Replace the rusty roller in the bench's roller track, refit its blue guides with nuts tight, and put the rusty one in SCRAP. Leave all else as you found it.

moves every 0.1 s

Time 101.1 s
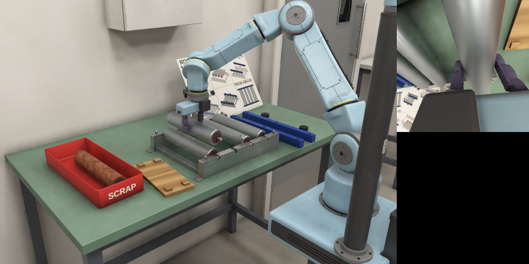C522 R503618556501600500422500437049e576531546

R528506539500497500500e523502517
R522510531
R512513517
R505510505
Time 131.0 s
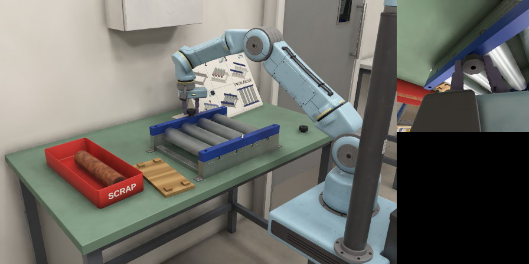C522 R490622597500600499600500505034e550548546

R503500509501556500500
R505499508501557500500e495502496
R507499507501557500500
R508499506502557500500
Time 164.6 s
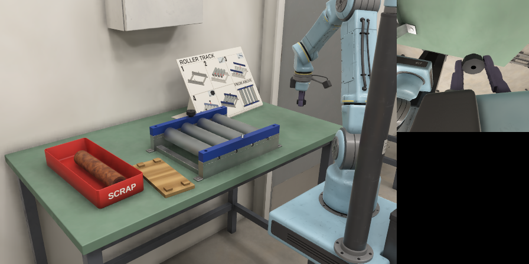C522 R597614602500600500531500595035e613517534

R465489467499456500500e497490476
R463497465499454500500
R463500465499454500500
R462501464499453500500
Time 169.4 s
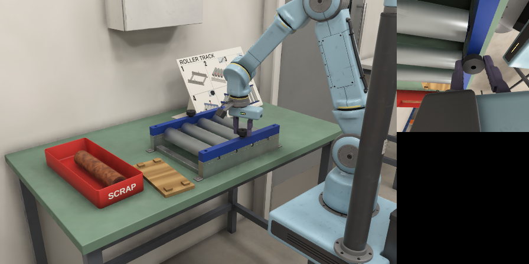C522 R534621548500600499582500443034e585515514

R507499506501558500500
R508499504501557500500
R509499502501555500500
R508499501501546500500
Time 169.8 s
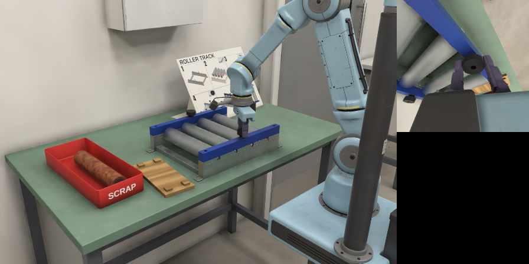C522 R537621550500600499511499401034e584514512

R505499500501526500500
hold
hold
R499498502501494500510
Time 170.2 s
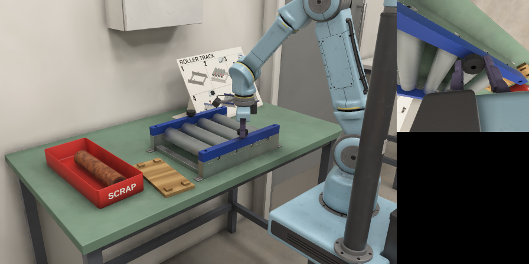C522 R538621550500600499488499401034e584514511

R498497503501487500500
R495498502501470500500
R492500500500454499500
R491500497500447499500
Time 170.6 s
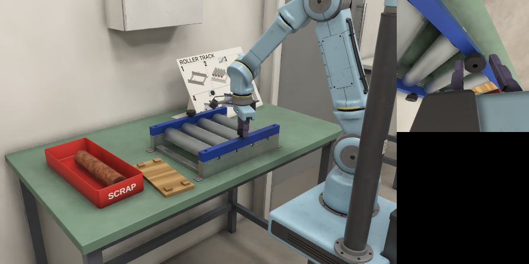C522 R536621550500600500530500405045e584514512

R491500495500445500500
R492500493500443500500
R494501493500443499500
R496500491500444499500
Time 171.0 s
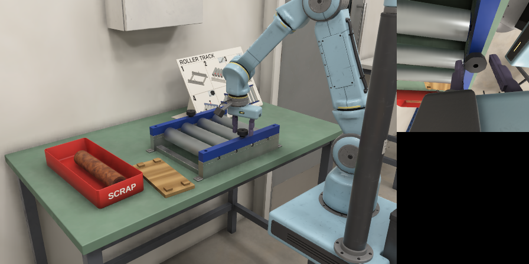C522 R533621548500600500591500459045e585515514

R499500490500444499500
R501500490500444499500
R502500491499445499500
R504500491499446499500e508498505
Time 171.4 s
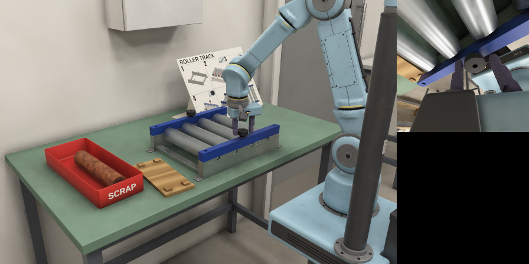C522 R533621543500600500592500540045e587514515

R506500492500446500500
R507500494500446500500
R508500495500446499500
R509500497500447499500
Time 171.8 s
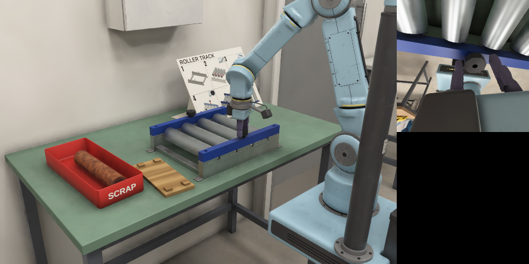C522 R535621541500600500544500590045e590513516

R509500499499449499500
R509501501499450499500
R509501502500451500500
R508500503500451500500
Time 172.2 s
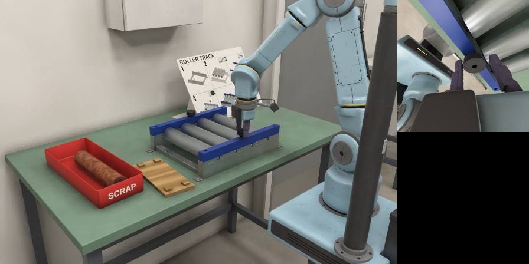C522 R539621541500600500469500595045e594513516

R507500505500451499500
R506500507499450499500
R505500507499451499500
R503500508500451499500e507503512
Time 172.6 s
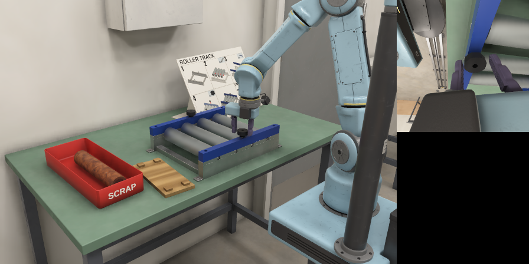C522 R542621543500600500409500541045e596513519

R501500509500449500500
R500500509499448500500
R497501508499446499500
R495500508499452499500
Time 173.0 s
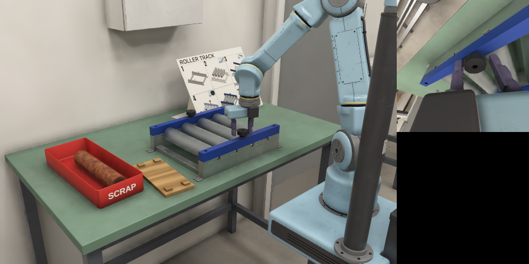C522 R542621547500600500407500464045e599515525

R497500504500472499500
R499500501
hold
hold
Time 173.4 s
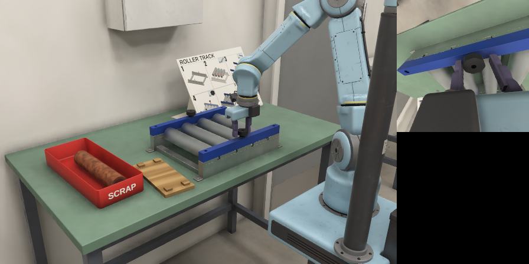C522 R541621548500600500419501442045e599515528

R500500499500505500460
R500500498500513501460
R501500496500530501460
R502500493500545501465
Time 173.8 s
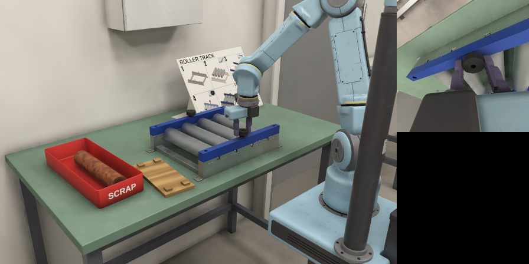C522 R541621547500600500407500463035e598515526

R501500492500551501500
R500500492500552501500
R498500492501551501500
R496499493501550501500
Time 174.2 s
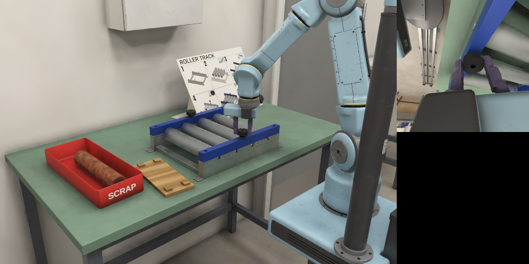C522 R541621544500600500407501538034e596513520

R495499494501550501500
R494499495501550501500
R493499496502550501500
R492499498502549501500
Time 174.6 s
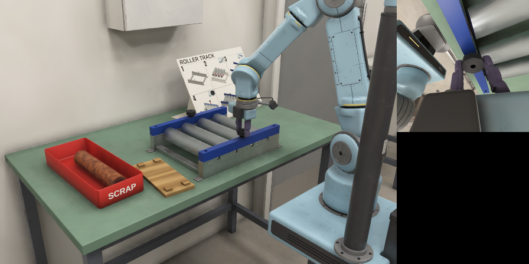C522 R539621541501600499459501591034e593513517

R492499499502549501500
R491499501502550501500
R491499502502551501500
R492499504502552501500
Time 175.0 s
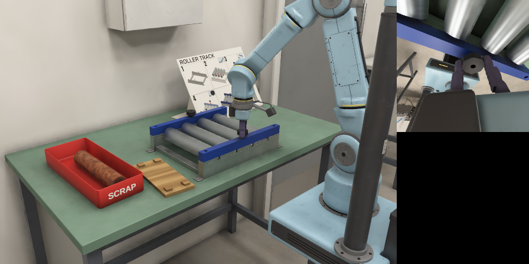C522 R536621541501600498533501595034e590514516

R492499506502552501500
R493499507502553501500
R495498508502554500500
R496498509502553500500
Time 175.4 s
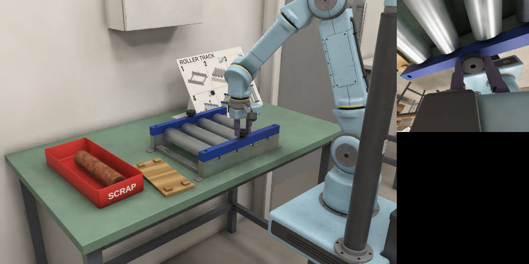C522 R534621543500600499590501543034e587514515

R498498510502555500500
R500498510502556500500
R502498510501557500500
R504498509501557500500
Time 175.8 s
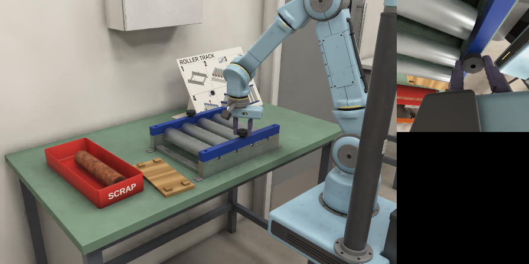C522 R533621546500600499592500462034e585514514

R506498508501557500500
R507498507501557500500
R508498505501557500500
R509498503501556500500
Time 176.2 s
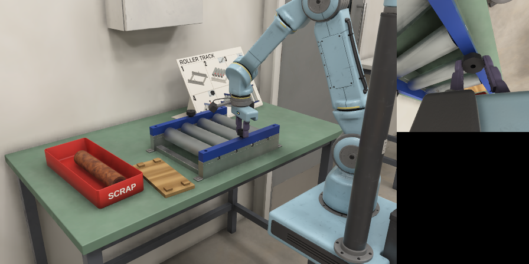C522 R536621549500600499531499405034e584514512

R508498502501549500500
R506498501501529500500
R503498500501510500500
hold
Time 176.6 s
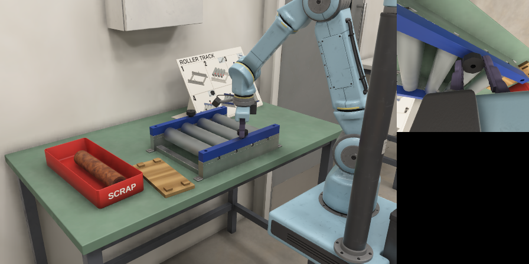C522 R538621549500600499484499401034e584514511

hold
R500498502501494500510
R499498503501486500500
R496499502501470499500
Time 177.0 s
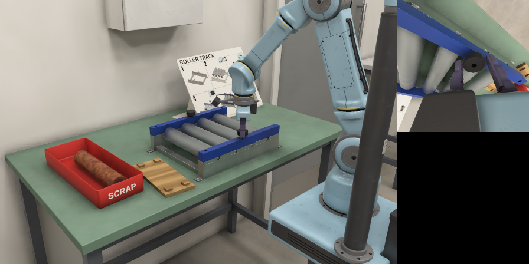C522 R537621550500600500493500400044e584514511

R492500500500454499500
R491501498500446499500
R492500496500444500500
R493500494500444500500
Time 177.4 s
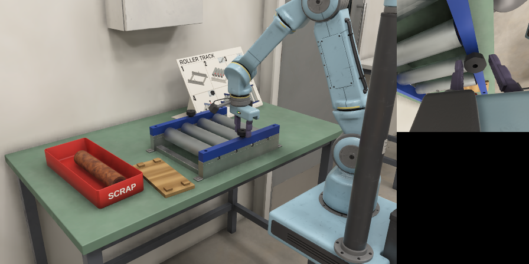C522 R534621549500600500564500423044e584514513

R494500493500444499500
R495500491500442499500
R498500490500444499500
R501500490500444499500
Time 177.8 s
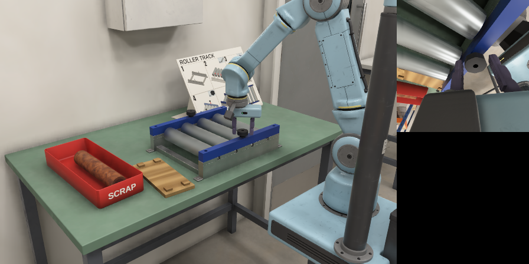C522 R532621546500600500599500487044e585514514

R502500491499445499500e508499505
R503500491499445499500
R506500492500445500500
R507500493500446500500
